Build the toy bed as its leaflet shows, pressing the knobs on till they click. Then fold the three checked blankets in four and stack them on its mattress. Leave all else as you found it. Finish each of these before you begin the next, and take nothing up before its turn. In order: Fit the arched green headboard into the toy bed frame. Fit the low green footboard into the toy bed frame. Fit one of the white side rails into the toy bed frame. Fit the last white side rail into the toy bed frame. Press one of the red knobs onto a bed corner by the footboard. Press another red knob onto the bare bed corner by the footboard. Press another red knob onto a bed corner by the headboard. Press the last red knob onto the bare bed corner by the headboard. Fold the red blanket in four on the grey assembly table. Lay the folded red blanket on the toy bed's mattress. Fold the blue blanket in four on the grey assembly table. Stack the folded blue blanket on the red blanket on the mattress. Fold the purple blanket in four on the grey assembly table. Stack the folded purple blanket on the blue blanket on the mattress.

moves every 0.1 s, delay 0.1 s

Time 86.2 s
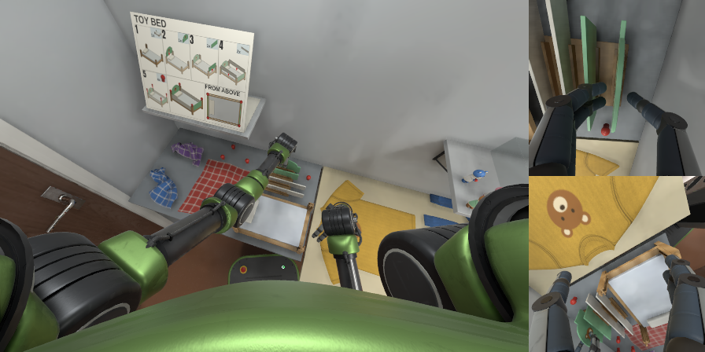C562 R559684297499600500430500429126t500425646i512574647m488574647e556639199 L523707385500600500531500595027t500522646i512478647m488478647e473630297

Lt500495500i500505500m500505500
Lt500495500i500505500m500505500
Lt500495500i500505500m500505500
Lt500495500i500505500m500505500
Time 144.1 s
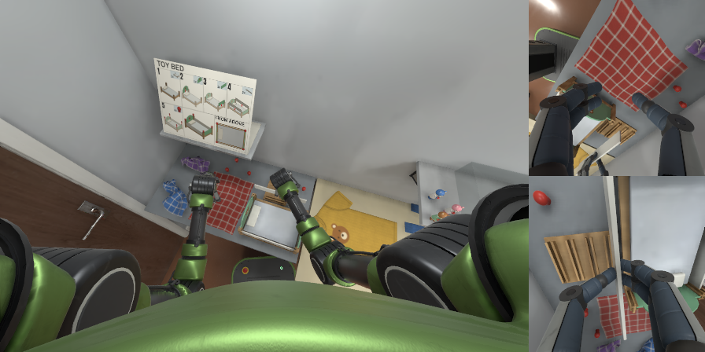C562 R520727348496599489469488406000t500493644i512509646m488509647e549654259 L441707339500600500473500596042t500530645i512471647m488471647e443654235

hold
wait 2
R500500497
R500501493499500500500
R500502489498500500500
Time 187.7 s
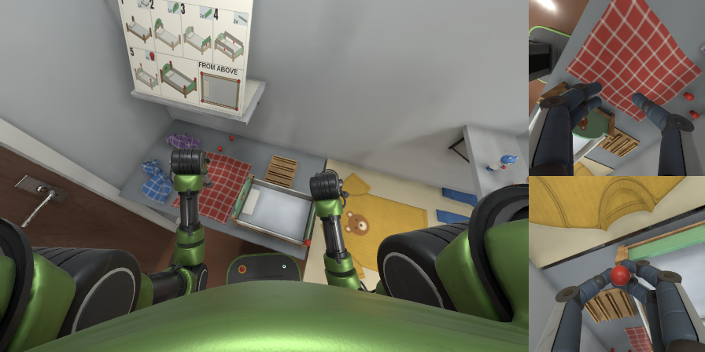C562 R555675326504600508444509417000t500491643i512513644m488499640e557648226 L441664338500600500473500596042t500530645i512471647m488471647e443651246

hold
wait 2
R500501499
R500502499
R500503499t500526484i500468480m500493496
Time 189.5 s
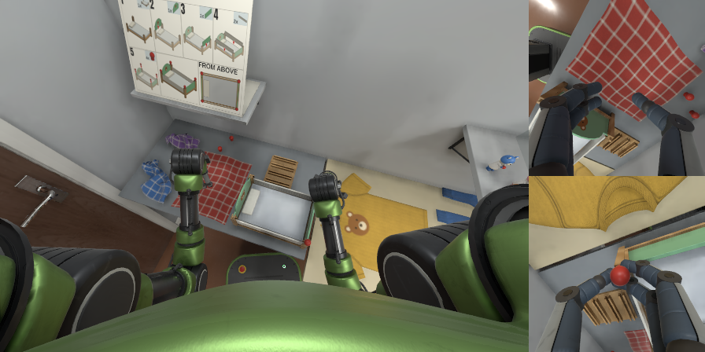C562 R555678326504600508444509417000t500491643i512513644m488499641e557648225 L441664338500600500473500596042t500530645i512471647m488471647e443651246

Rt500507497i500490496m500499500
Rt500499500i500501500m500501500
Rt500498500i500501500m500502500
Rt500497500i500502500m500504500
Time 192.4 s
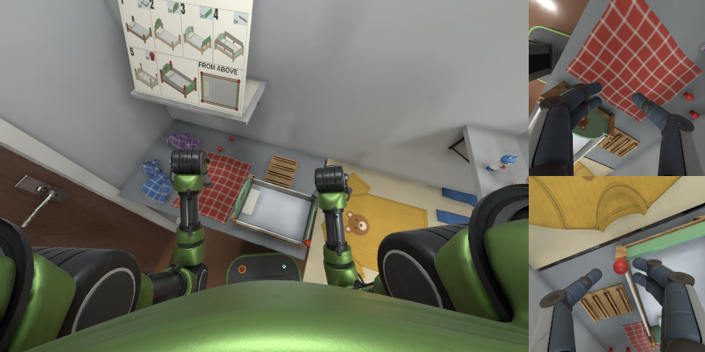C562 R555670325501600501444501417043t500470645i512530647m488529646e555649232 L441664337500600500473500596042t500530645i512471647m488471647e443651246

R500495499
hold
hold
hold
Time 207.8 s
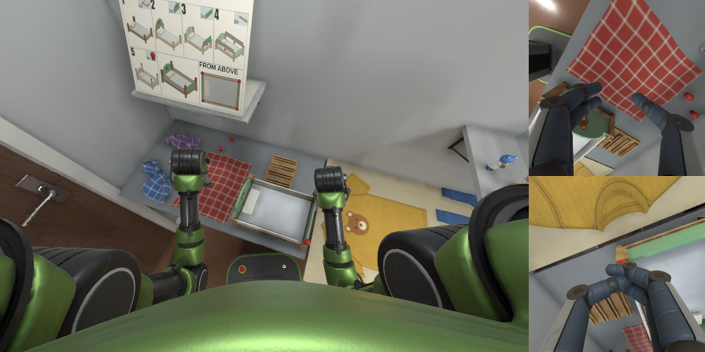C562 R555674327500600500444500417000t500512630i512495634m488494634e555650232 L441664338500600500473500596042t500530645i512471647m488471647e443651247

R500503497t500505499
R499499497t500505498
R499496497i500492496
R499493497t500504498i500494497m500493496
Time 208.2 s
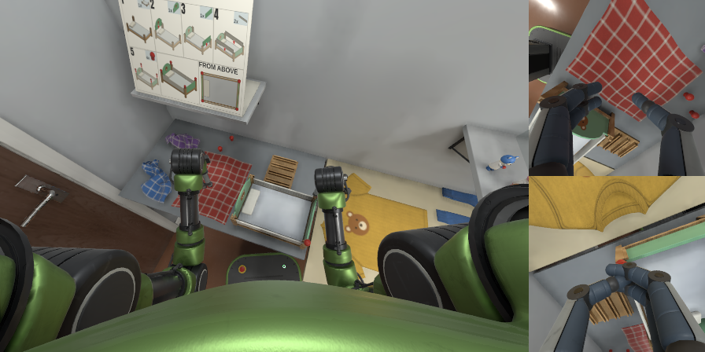C562 R555673326500600500444500417000t500511632i512495634m488494634e555650232 L441664338500600500473500596042t500530645i512471647m488471647e443651246

R499490497t500501501i500497500m500497499
R499489498t500477515i500520510m500520510
R499490498i500519510
R499493499t500478513i500516508m500517508
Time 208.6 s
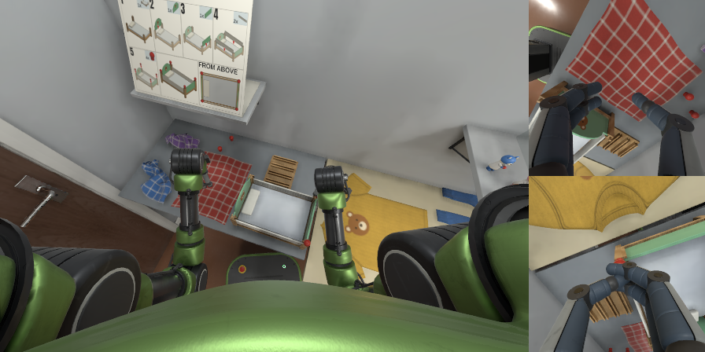C562 R555671325500600500444500417000t500510635i512497637m488496637e555649232 L441663337500600500473500596042t500530645i512471647m488471647e443651246

R500495499t500478511
hold
R500498499t500477510m500518505
Ri500512506
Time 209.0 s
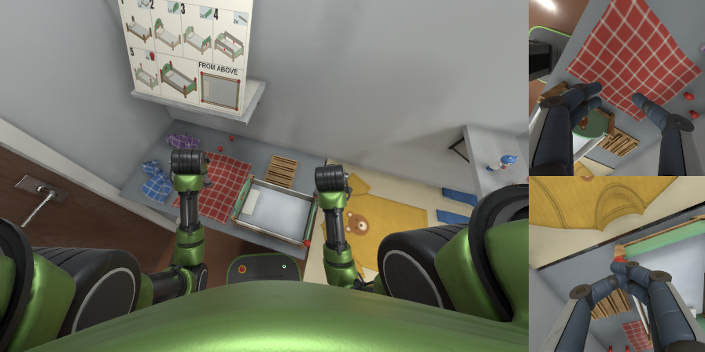C562 R555669325500600501444501417000t500510637i512500641m488500640e555650232 L441664337500600500473500596042t500530645i512471647m488471647e443651246

Rm500517506
Rt500479509i500515506m500515506
Rt500480508i500515505
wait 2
Rt500474509i500520507m500520507
Rt500462509i500529507m500528507
Rt500458509i500533507m500534507
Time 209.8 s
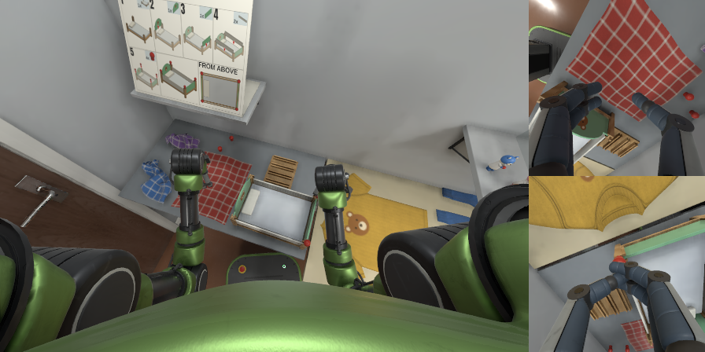C562 R554669325500600500444501417000t500508636i512499640m488500640e555650232 L441664337500600500473500596042t500530645i512471647m488471647e443651246

Rt500460509m500535508
Rt500466506i500529506m500526505
Rt500488501i500511501m500508501
Rt500496500i500504500m500501500
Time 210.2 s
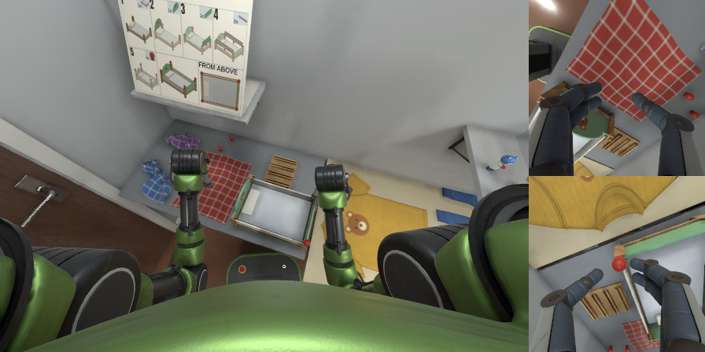C562 R554669325500600500444500417043t500469645i512529647m488531647e555650233 L441664337500600500473500596042t500530645i512471647m488471647e443651246

Rt500501500i500500499m500499500
Rt500502500i500499500
Rt500502500i500498500m500498500
Rt500502500
Rt500502500
Rt500502500
hold
Ri500499499
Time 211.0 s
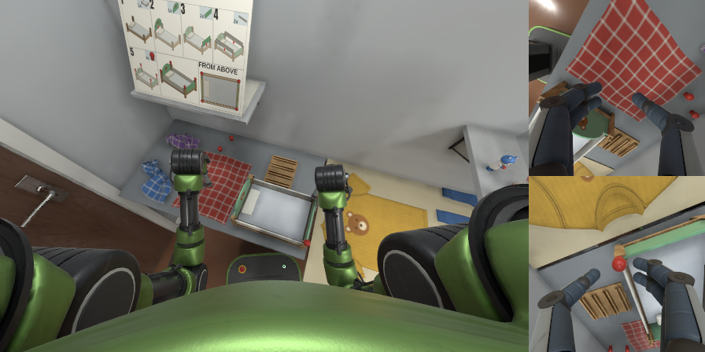C562 R554669325500600500444500417044t500468645i512530646m488530647e555650232 L441664337500600500473500596042t500530645i512471647m488471647e443651246

Rt500501500
hold
Rt500502500m500499499
Rt500501500
Rm500499500
hold
R500502499
R500504499
R500508499
R500511498
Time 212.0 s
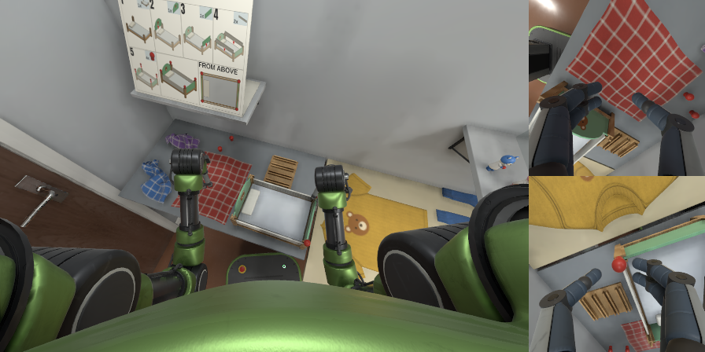C562 R554670325500600500444500417043t500469645i512529646m488529647e555650232 L441664337500600500473500596042t500530645i512471647m488471647e443651246

R500513498
R500513498
R500510498
R501508499
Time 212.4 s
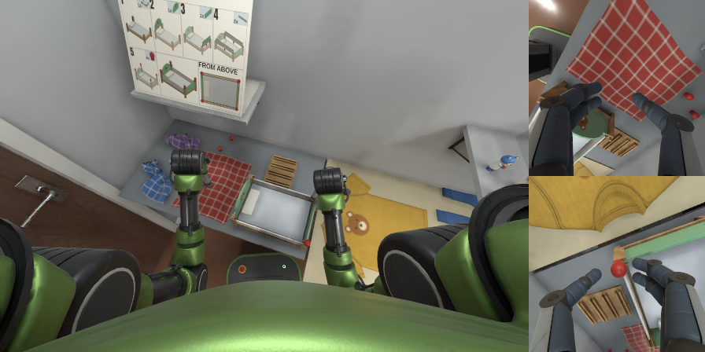C562 R554674325500600500444500417043t500469645i512529646m488529647e555649230 L441664337500600500473500596042t500530645i512471647m488471647e443651246

hold
hold
hold
R500500499
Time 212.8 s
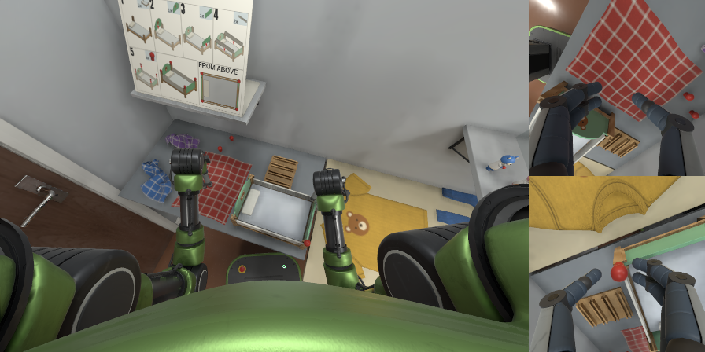C562 R555675325500600500444500417043t500469645i512529646m488529647e556649229 L441664337500600500473500596042t500530645i512471647m488471647e443651246

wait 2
Rt500505500i500496500m500495500
hold
Ri500496500m500495500
Rt500505500i500496500m500494500
Rt500504500i500496500m500495500
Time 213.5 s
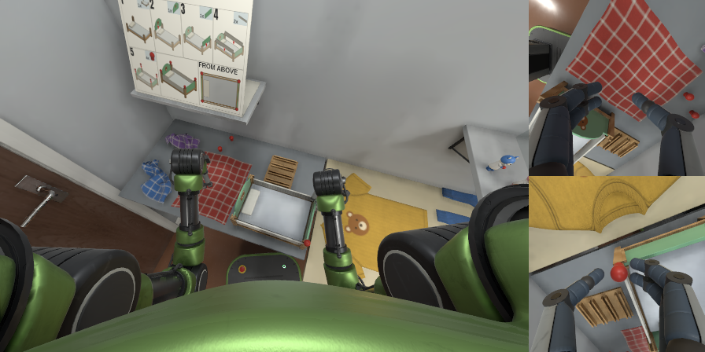C562 R555675325500600500444500417035t500474645i512526646m488525647e556649229 L441664337500600500473500596042t500530645i512471647m488471647e443651246

Rt500504500i500496500m500494500
Rt500504500i500496500m500494500
Rt500504500i500496500m500494500
Rt500504500i500496500m500494499
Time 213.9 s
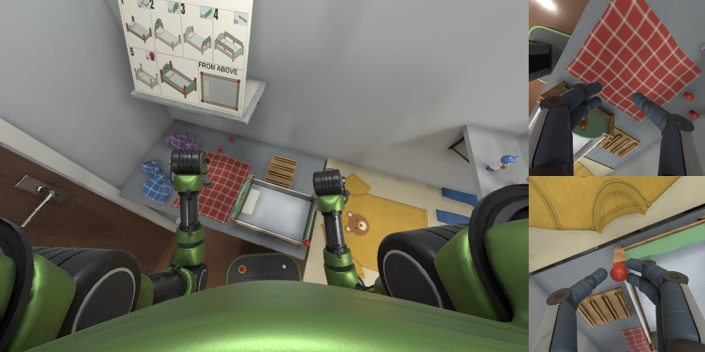C562 R555675325500600500444500417025t500478645i512522646m488519647e556649229 L441664337500600500473500596042t500530645i512471647m488471647e443651246

Rt500504500i500496500m500494499
Rt500504500i500496500m500499499
Rt500499500i500496500
Rt500505498i500497499m500495498
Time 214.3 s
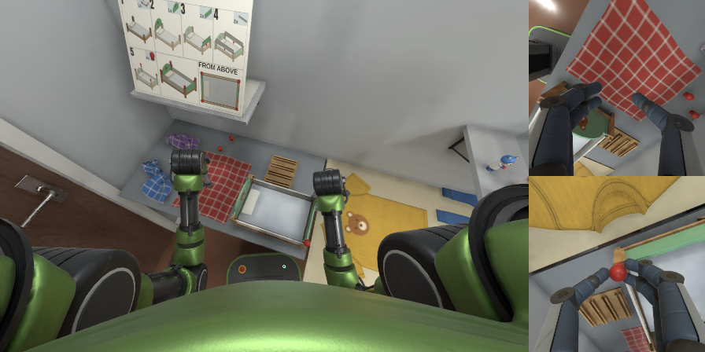C562 R555675325500600500444500417018t500482646i512518646m488515647e556649229 L441664337500600500473500596042t500530645i512471647m488471647e443651246

Rt500514494i500490496m500487496
Rt500519491i500487494m500484494
Rt500518492i500487495
Ri500489496
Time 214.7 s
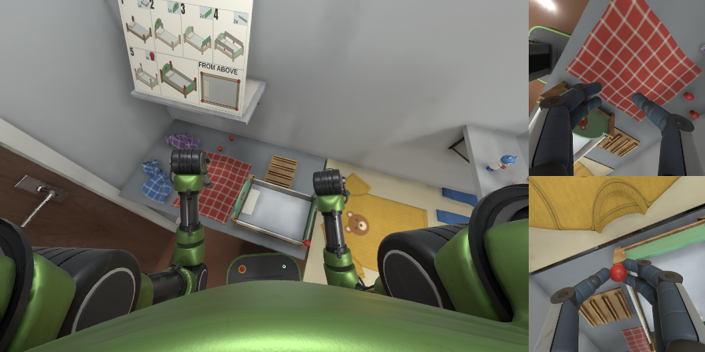C562 R555675325500600501444501417009t500487643i512514645m488510645e556649229 L441664337500600500473500596042t500530645i512471647m488471647e443651246

Rt500510496i500488495m500495498
Ri500485494m500497499
hold
Rt500510496m500496499
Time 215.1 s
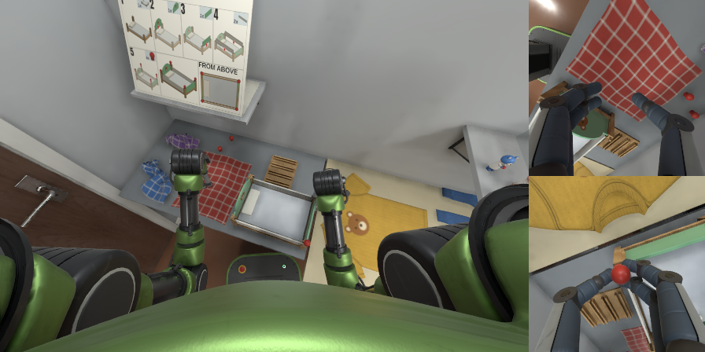C562 R555675325500600500444500417004t500490642i512515645m488506643e556649229 L441664337500600500473500596042t500530645i512471647m488471647e443651246

hold
hold
R500498499
R500497499
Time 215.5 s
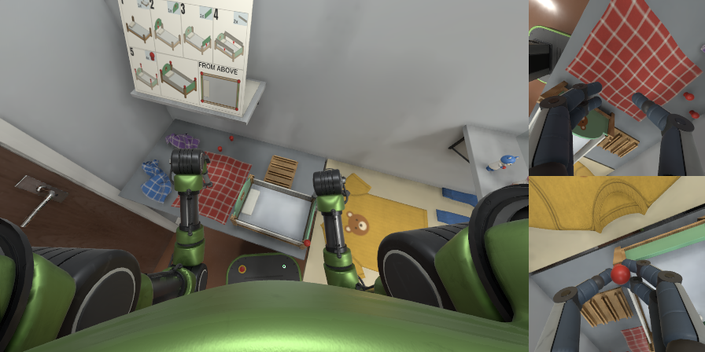C562 R555675325500600500444500417004t500489642i512515645m488506644e556649229 L441664337500600500473500596042t500530645i512471647m488471647e443651246

hold
R500497499
hold
R500498499
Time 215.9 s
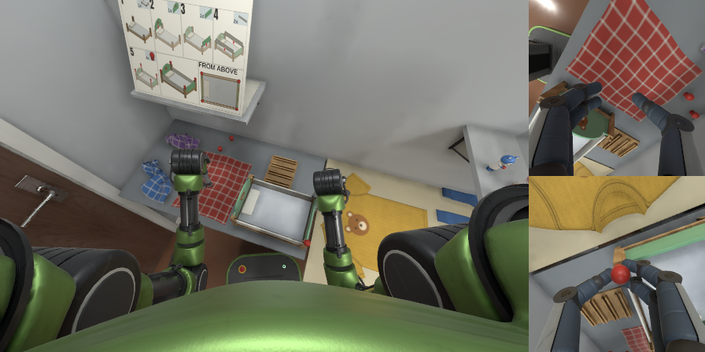C562 R555675325500600501444501417004t500489642i512515645m488506644e556649229 L441664337500600500473500596042t500530645i512471647m488471647e443651246

Ri500484494
hold
hold
R499496500498500500500
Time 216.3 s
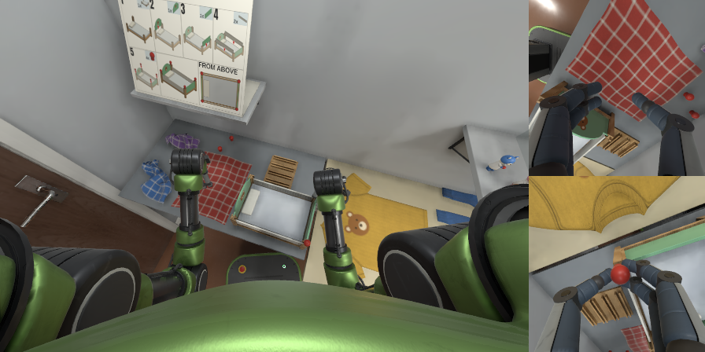C562 R555674325500600501444501417004t500489642i512515645m488506644e556649230 L441664337500600500473500596042t500530645i512471647m488471647e443651246

R499493500496500499500
R498488501494500497500
R498485502492500496500
R498482502491500495500
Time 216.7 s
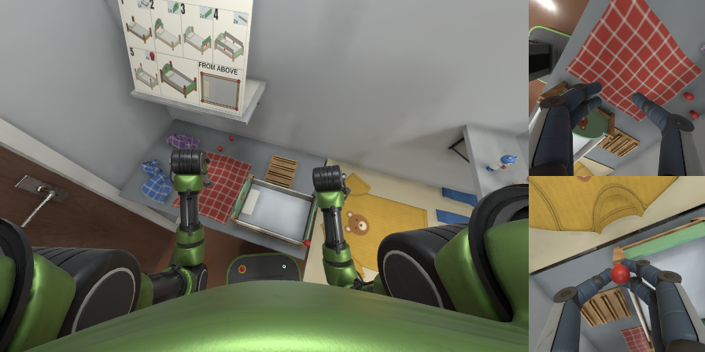C562 R554672325502600497444498417004t500489642i512515645m488506644e555650233 L441664338500600500473500596042t500530645i512471647m488471647e443651246

R498482502490500496500t500511496i500484493m500497499
R498485501491500496500
R498488501
R499494500496500498500
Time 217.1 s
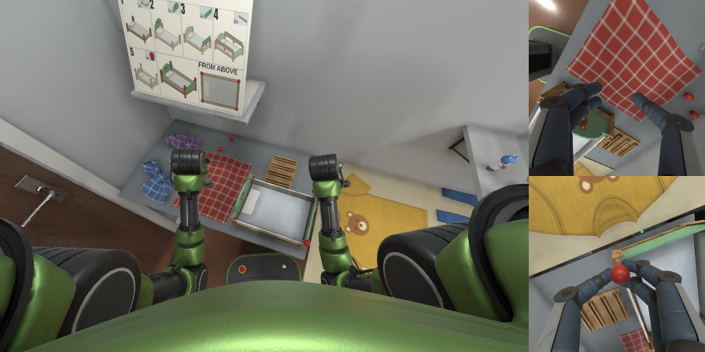C562 R554667325506599487444493418004t500489643i512515645m488506644e554651242 L441664337500600500473500596042t500530645i512471647m488471647e443651246

R499500499i500483493m500496499
R500506499
R500511499
R500514499
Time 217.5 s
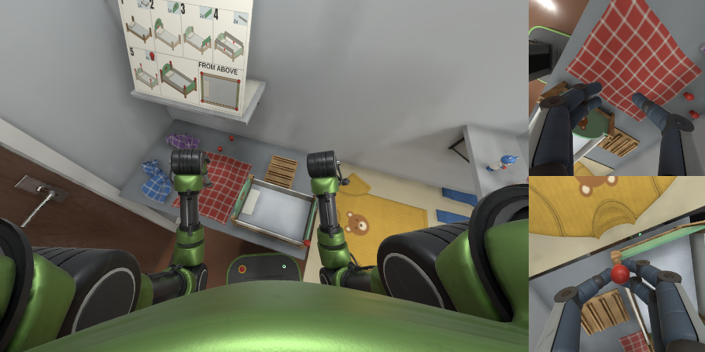C562 R554667325507598484444491418004t500489643i512515645m488506644e554651245 L441664337500600500473500596042t500530645i512471647m488471647e443651246

R500516499i500482492
R500515499
R500514499
R500511499
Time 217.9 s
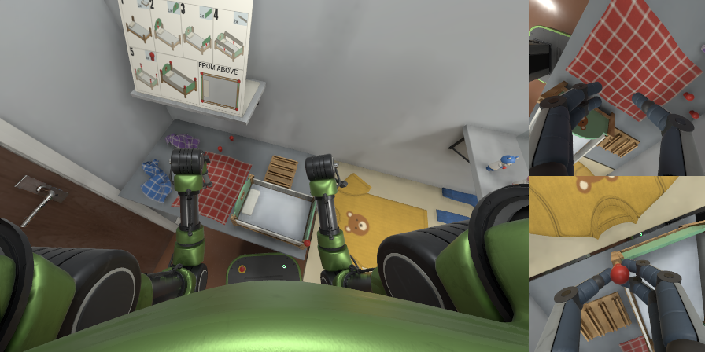C562 R554672325507598484444491418004t500489643i512515645m488506644e554651243 L441664337500600500473500596042t500530645i512471647m488471647e443651246

R500508499
hold
R500502499
hold
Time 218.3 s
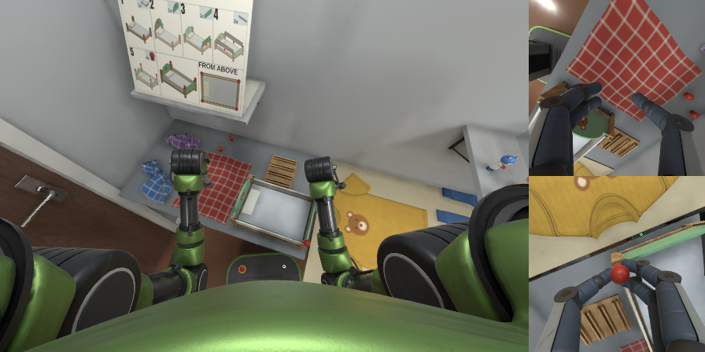C562 R554675325507598484444491418004t500489643i512515645m488506644e554651241 L441664337500600500473500596042t500530645i512471647m488471647e443651246

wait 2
R500501499
R500502499
R500504499
R500505499
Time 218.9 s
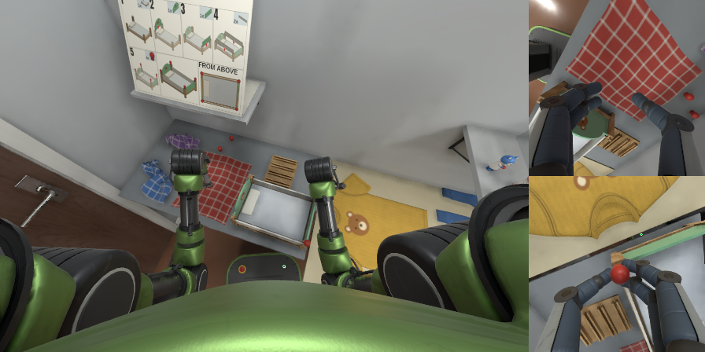C562 R554675325507598484444491418004t500489643i512515645m488506644e554651241 L441664337500600500473500596042t500530645i512471647m488471647e443651246

R501505499
R501505499
R500504499
R500504499t500511496i500481491m500497499
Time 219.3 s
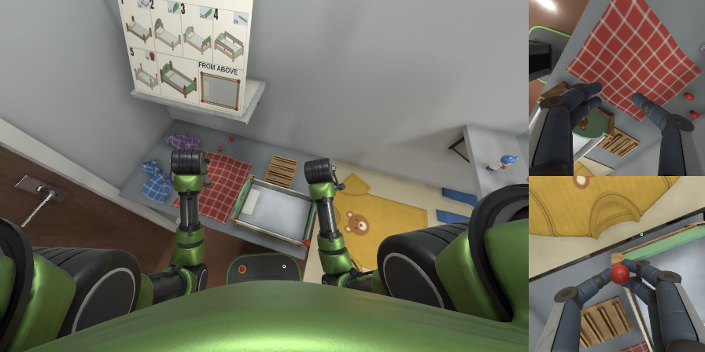C562 R554677325507598484444491418004t500489643i512514645m488506644e555651240 L441664337500600500473500596042t500530645i512471647m488471647e443651246

hold
hold
hold
hold
Rt500509497i500486494m500498500
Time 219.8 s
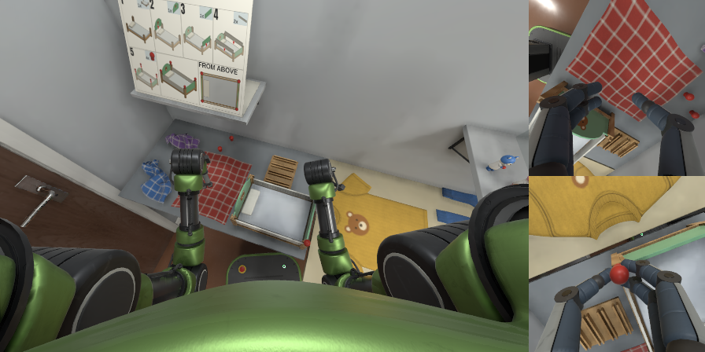C562 R554678325507598484444491418004t500489644i512514645m488505645e555651240 L441664337500600500473500596042t500530645i512471647m488471647e443651246

Rt500503499i500495498m500499500
Rt500499500i500501500m500501500
Rt500498500i500502500m500502500
Rt500497500i500503500m500504500
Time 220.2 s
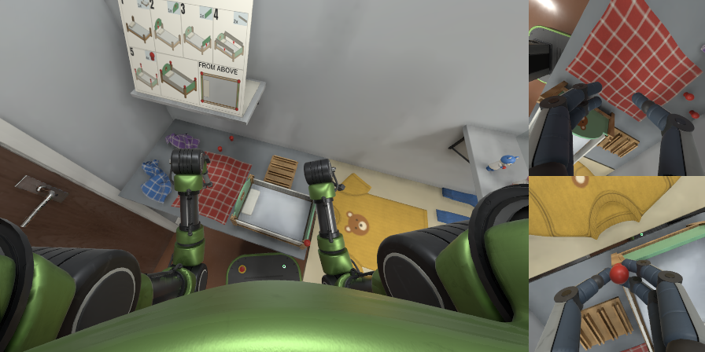C562 R554678325507598484444491418007t500487644i512516645m488506645e555651240 L441664337500600500473500596042t500530645i512471647m488471647e443651246

Rt500496500i500503500m500505500
Rt500487501i500513501m500520501
Rt500486501i500514501m500521501
Rt500488501i500509501m500519502
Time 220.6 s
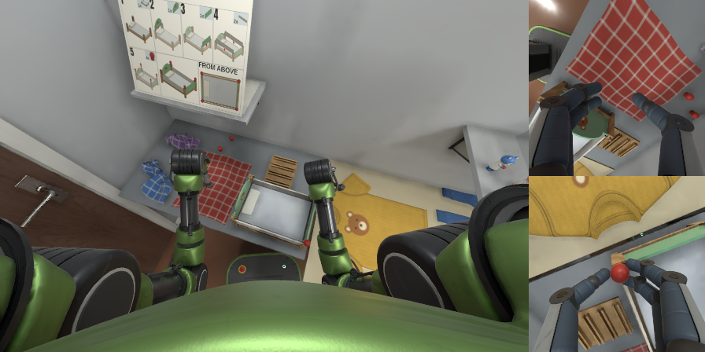C562 R554678325507598484444491418023t500479645i512523646m488515645e555651240 L441664337500600500473500596042t500530645i512471647m488471647e443651246

Rm500511501
Rm500504500
Rm500501500
Rt500499500m500499500
hold
R500499499
hold
R500498499
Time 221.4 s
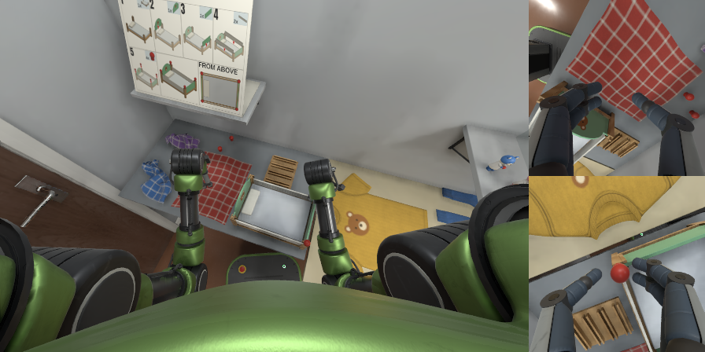C562 R554678325507598484444491418042t500470645i512529647m488529646e555651240 L441664337500600500473500596042t500530645i512471647m488471647e443651246

R500497499
hold
R500497499
R500497499
R500496499
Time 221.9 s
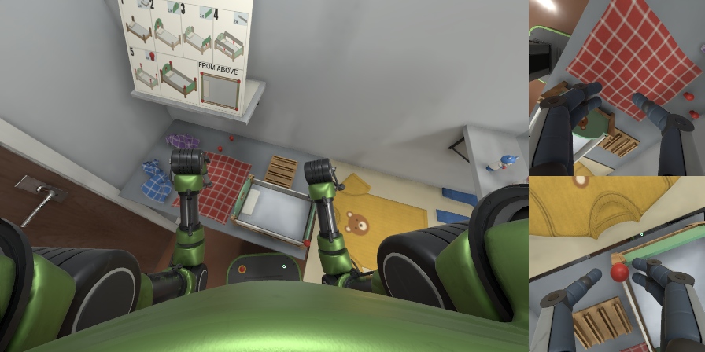C562 R554677325507598484444491418042t500470645i512529647m488529646e555651240 L441664337500600500473500596042t500530645i512471647m488471647e443651246

R500495499502500501500
R501493498503500502500
R501491498504500502500
R501489497505500503500
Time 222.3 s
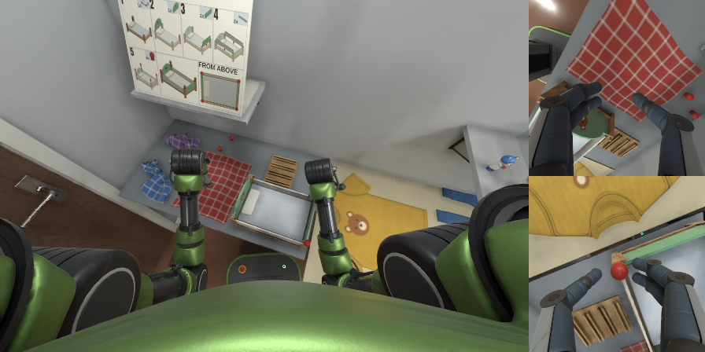C562 R554676325507599486444492418042t500470645i512529647m488529646e555651240 L441664337500600500473500596042t500530645i512471647m488471647e443651246

R501488497506500503500
R501487497507500503500
R502487497508500503500
R502488497507500503500
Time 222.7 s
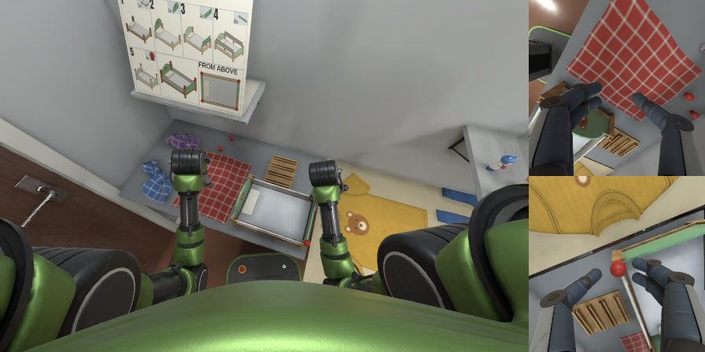C562 R554673325504600491444495417042t500470645i512529647m488529646e555650237 L441664337500600500473500596042t500530645i512471647m488471647e443651246

R501490497506500503500
R501492498505500502500
hold
R501497498502500501500
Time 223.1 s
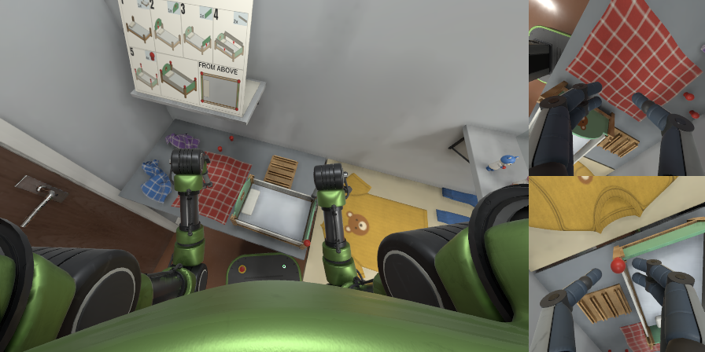C562 R554669324501600498444499417042t500470645i512529647m488529646e555650233 L441664337500600500473500596042t500530645i512471647m488471647e443651246

hold
hold
hold
Rt500504500i500496500m500496500
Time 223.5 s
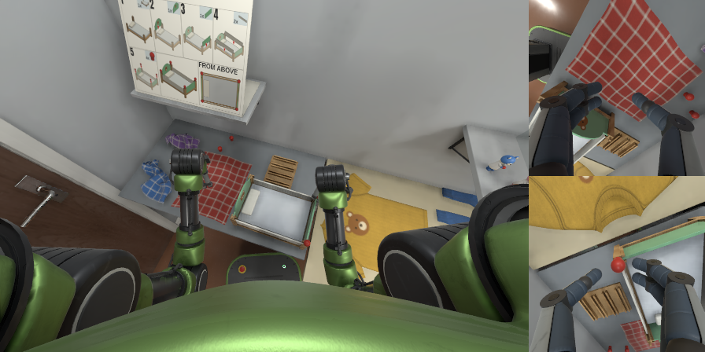C562 R555669324500600500444500417042t500470645i512529647m488529646e555650232 L441664337500600500473500596042t500530645i512471647m488471647e443651246

Rt500505500i500495500
Rt500505500i500495500m500495500
Rt500505500i500495500m500496500
Rt500505500i500495500m500496500
Rt500505500i500495500m500496500
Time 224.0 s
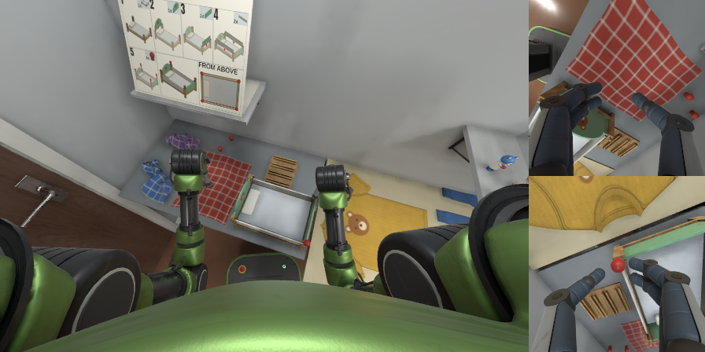C562 R555669324500600500444500417032t500475645i512524647m488524646e555650232 L441664337500600500473500596042t500530645i512471647m488471647e443651246

Rt500505500i500495500m500496500
Rt500505500i500495500m500496500
Rt500505500i500495500m500496500
Rt500505500i500495500m500496500
